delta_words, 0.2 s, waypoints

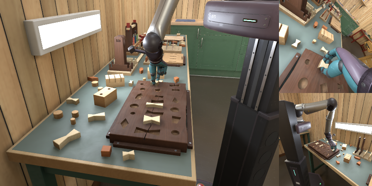R 73 373 911, 0 100 -1, 33 1 94, 18, tips 15 31 124, 23 65 125, 6 63 125, -10 43 56, -22 42 51. Base. Camera 429, 0 43 90, 100 1 0

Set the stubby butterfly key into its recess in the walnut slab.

R down 3 close 15t501510497i500495498m500495498r500500500l501499500
